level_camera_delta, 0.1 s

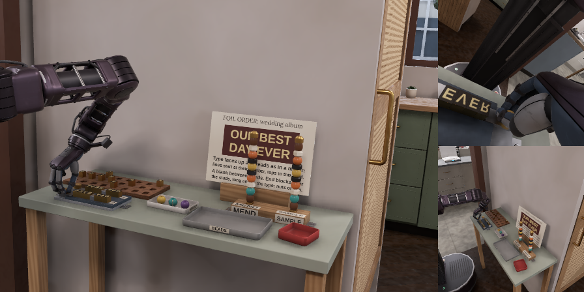R -401 433 1337, 0 100 -1, -65 -1 -76, 2, tips 23 37 101, 19 49 104, 5 54 105, -9 36 47, -18 35 43. Base. Camera 462, 1 21 98, 100 -5 0

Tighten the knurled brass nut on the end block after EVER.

R499499502500500500511t489487504i501504501m499503501r500500500l501499500 B500500500
